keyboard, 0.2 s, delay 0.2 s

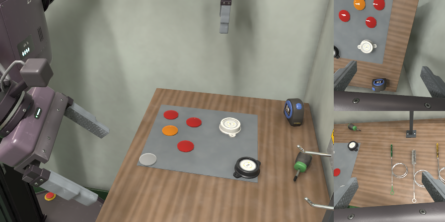R -110 339 357, 67 73 10, -1 14 -99, 110. L 146 326 874, 0 100 0, 13 0 99, 110. Camera 1413, -1 58 82, 100 2 0

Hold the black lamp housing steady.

R> d2 f9 w13 q1 j1 x35 L> d15 f19 s2 i1 e15 l2 x25
